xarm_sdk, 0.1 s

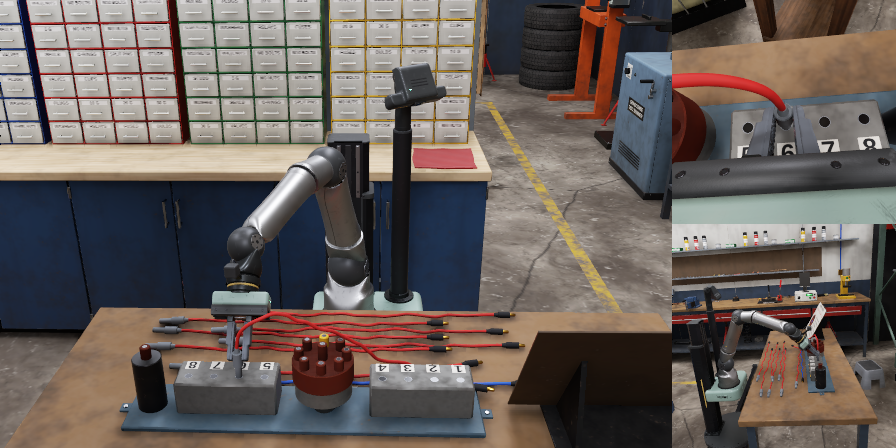R 674 -202 133, 70 -1 -71, -2 -100 0, 18. Base. Camera 1818 38 917, -91 -4 -41, -3 100 -2
arm.set_servo_cartesian([673.9, -202.3, 132.8, 179.7, -44.5, -0.7])
arm.set_gripper_position(135)
base.move(0.0, 0.0, 0.0)

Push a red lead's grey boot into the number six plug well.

arm.set_servo_cartesian([673.8, -202.3, 118.8, 179.7, -44.5, -0.7])
arm.set_gripper_position(0)
base.move(-0.1, 0.1, 0.0)
